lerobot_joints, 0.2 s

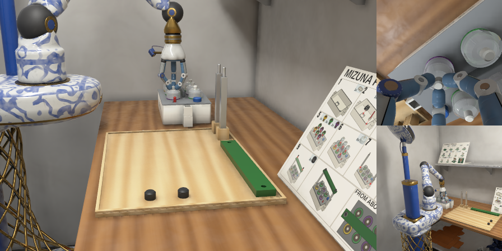R joints -56 43 -47 108 39 47 -33, 476 148 125, 0 -4 -100, 93 37 -2, 12, tips 0 -15 146, 12 6 145, -12 6 146. Torso joints 586. Base. Camera 315 -1283 394, 14 95 -28, 99 -15 0
{"j1.pos": -56.3, "j2.pos": 43.3, "j3.pos": -46.8, "j4.pos": 108.2, "j5.pos": 39.4, "j6.pos": 47.2, "j7.pos": -33.1, "grip.pos": 9, "thumb_x.pos": 0.0, "thumb_y.pos": -15.1, "thumb_z.pos": 145.9, "index_x.pos": 12.4, "index_y.pos": 6.2, "index_z.pos": 145.1, "middle_x.pos": -12.2, "middle_y.pos": 6.3, "middle_z.pos": 145.8, "t1.pos": 585.9, "forward.pos": 0.0, "left.pos": 0.0, "turn_left.pos": 0.0}

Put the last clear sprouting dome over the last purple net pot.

{"j1.pos": -56.5, "j2.pos": 43.0, "j3.pos": -47.0, "j4.pos": 108.2, "j5.pos": 39.1, "j6.pos": 47.5, "j7.pos": -32.8, "grip.pos": 12, "thumb_x.pos": 0.0, "thumb_y.pos": -16.6, "thumb_z.pos": 145.9, "index_x.pos": 15.4, "index_y.pos": 8.2, "index_z.pos": 145.1, "middle_x.pos": -15.2, "middle_y.pos": 7.3, "middle_z.pos": 145.8, "t1.pos": 586.0, "forward.pos": 0.1, "left.pos": 0.2, "turn_left.pos": 0.0}
